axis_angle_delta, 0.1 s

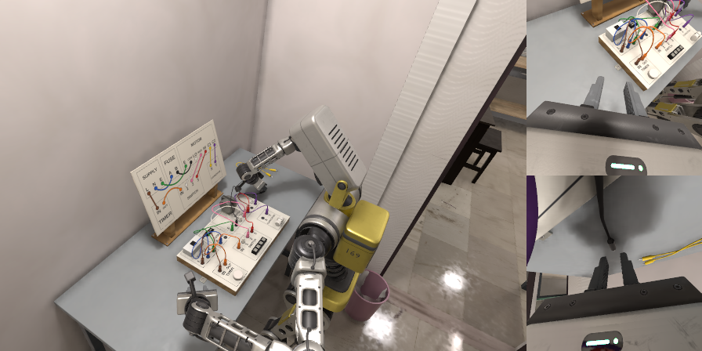R 445 -292 884, -21 -61 -76, 95 -32 0, 23. L 309 397 1018, 48 -58 -66, -77 -64 0, 36. Base. Camera -45 828 1960, 31 -71 -63, -86 -49 12

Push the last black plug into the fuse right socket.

right position: 0.1 0.1 -1.7; rotation: 0.40 -0.22 -0.89 1.1; gripper: 1.5
left position: 0.0 0.0 0.0
